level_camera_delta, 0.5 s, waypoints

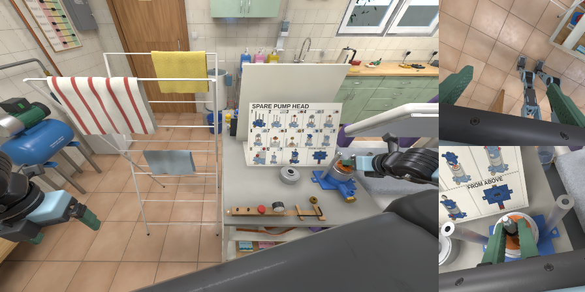R 512 439 403, 2 71 70, 100 0 -2, 19. L -360 384 134, 0 100 0, 97 0 25, 110. Base. Head -14 41. Camera 565, 0 66 75, 100 0 0

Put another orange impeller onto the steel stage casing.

R500500500499500500515 L501500500 B500500500
